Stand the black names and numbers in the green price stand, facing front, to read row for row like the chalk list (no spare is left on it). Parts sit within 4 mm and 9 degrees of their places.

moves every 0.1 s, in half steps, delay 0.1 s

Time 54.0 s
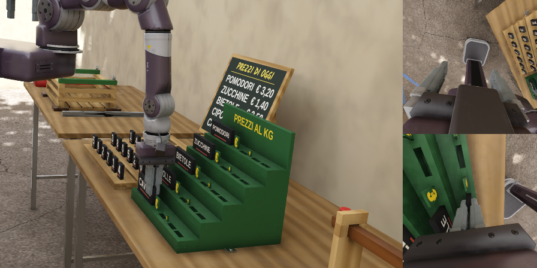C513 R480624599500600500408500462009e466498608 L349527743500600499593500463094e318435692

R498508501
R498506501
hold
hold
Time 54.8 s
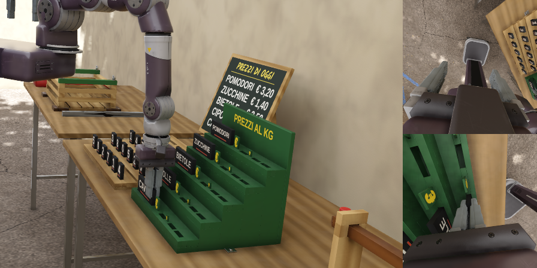C513 R480626599500600500408500462009e467499608 L349527743500600499593500463094e318435692

hold
R500500500499500498519
hold
hold
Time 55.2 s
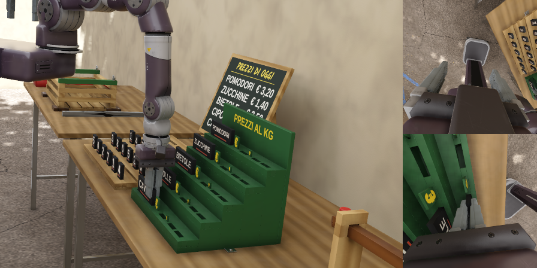C513 R480626599501600500408501462020e467499608 L349527743500600499593500463094e318435692

hold
hold
hold
R496486502
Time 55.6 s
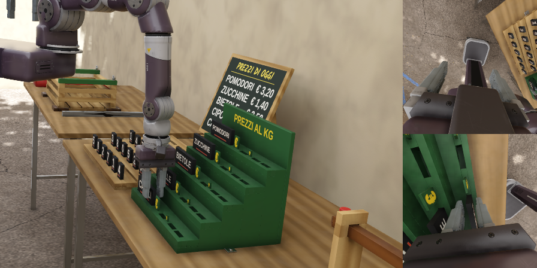C513 R480626599501600500408501462028e467499608 L349527743500600499593500463094e318435692

R496462502
R497438503
R499422503
R498426501
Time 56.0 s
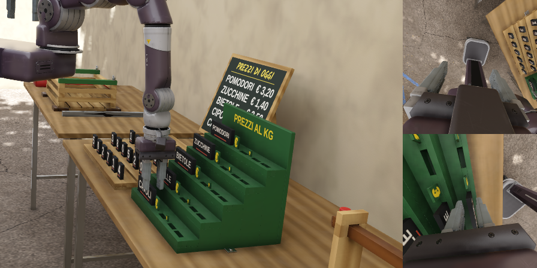C513 R480619599501600500408501462028e465492609 L349527743500600499593500463094e318435692

R496446502501500502500
R498468501
hold
hold
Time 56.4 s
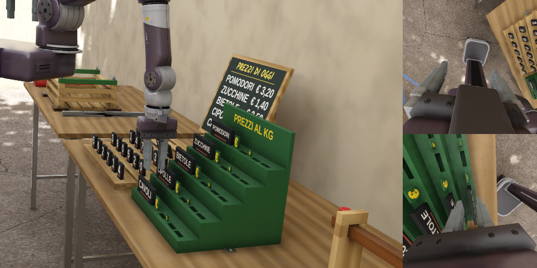C513 R480607599501600500408501462028e462482611 L349527743500600499593500463094e318435692

hold
R497498503
hold
hold
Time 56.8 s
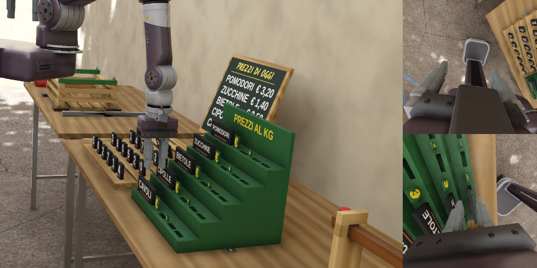C513 R480607599500600500408500462028e462481611 L349527743500600499593500463094e318435692

R500498504
hold
R497498503
hold
